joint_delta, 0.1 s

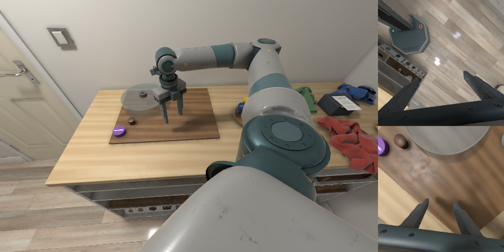R joints 83 71 -83 125 -92 91 64, 466 -386 93, -1 0 -100, -19 -98 0, 70. L joints -1 116 14 130 118 -83 41, 379 423 273, 0 0 -100, 0 100 0, 128. Torso joints 730. Base. Head -51 49. Camera 103 -60 573, 42 -51 -75, -77 -64 0

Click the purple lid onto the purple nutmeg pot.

R503395497439491505543500 L500498501500500498501500 B500500500
